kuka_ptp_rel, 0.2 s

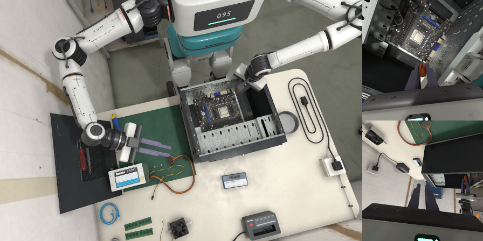R joints 80 77 -80 87 141 -60 -70, 531 -305 1020, 36 77 -53, -91 42 0, 16. L joints 111 25 -125 125 -84 59 41, 310 99 850, -7 0 -100, -77 -64 5, 20. Torso joints 347. Base. Camera 609 -260 1802, -22 5 -97, 25 97 -1

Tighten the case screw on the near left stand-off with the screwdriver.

R: PTP_REL {A1 -0.03, A2 -0.03, A3 0.00, A4 -0.10, A5 0.05, A6 -0.04, A7 -0.07}
L: PTP_REL {A1 -0.11, A2 0.18, A3 0.12, A4 0.35, A5 -0.47, A6 0.08, A7 -3.44}
L: GRIP(0.0)
